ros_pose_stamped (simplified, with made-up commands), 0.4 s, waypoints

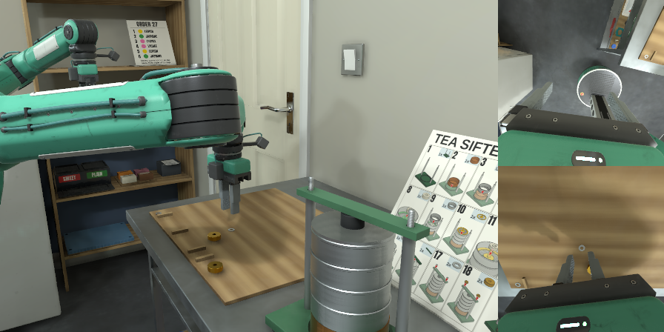R 594 -177 68, 1 0 -100, 13 -99 0, 28. L 390 309 274, 0 0 -100, 0 -100 0, 110. Base. Camera 164 -1005 419, 49 83 -26, 86 -51 -2
right_pose: {position: {x: 0.5938, y: -0.1773, z: 0.0684}, orientation: {x: 0.998, y: 0.066, z: 0.004, w: 0.000}}
right_gripper: {position: 0.0282}
left_pose: {position: {x: 0.3895, y: 0.3087, z: 0.2744}, orientation: {x: -1.000, y: -0.001, z: 0.001, w: 0.000}}
left_gripper: {position: 0.1100}
base: {forward: 0.0000, left: 0.0000, turn_left: 0.000}

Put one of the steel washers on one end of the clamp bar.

right_pose: {position: {x: 0.5936, y: -0.1793, z: 0.0159}, orientation: {x: 0.998, y: 0.066, z: 0.004, w: 0.000}}
left_pose: {position: {x: 0.3894, y: 0.3087, z: 0.2744}, orientation: {x: -1.000, y: -0.001, z: 0.001, w: 0.000}}
base: {forward: 0.0000, left: -0.0001, turn_left: 0.000}
